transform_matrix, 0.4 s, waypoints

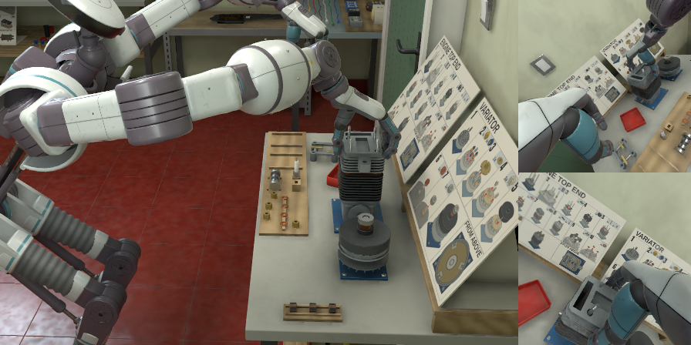R 849 -143 189, 1 1 -100, 100 -1 1, 94, tips 21 1 154, 30 115 155, 6 115 154. L 719 156 286, 0 -1 -100, -94 35 0, 11, tips 21 -36 153, 23 -80 155, 9 -54 93. Base. Camera 686 -1513 896, -5 87 -49, 100 5 -1
right matrix: 0.006 1.000 0.007 0.849 1.000 -0.006 0.011 -0.143 0.011 0.007 -1.000 0.189; gripper: 0.094; thumb: 0.021 0.001 0.154; index: 0.030 0.115 0.155; middle: 0.006 0.115 0.154
left matrix: -0.346 -0.938 -0.002 0.719 -0.938 0.346 -0.005 0.156 0.006 0.000 -1.000 0.286; gripper: 0.011; thumb: 0.021 -0.036 0.153; index: 0.023 -0.080 0.155; middle: 0.009 -0.054 0.093
base: 0.000 0.000 0.000

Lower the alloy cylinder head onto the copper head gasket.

right matrix: 0.007 1.000 0.008 0.849 1.000 -0.007 0.013 -0.144 0.013 0.008 -1.000 0.191; gripper: 0.079; thumb: 0.023 0.033 0.153; index: 0.029 0.092 0.155; middle: 0.006 0.104 0.153
left matrix: -0.346 -0.938 -0.001 0.718 -0.938 0.346 -0.006 0.156 0.006 -0.001 -1.000 0.286; thumb: 0.021 -0.035 0.153
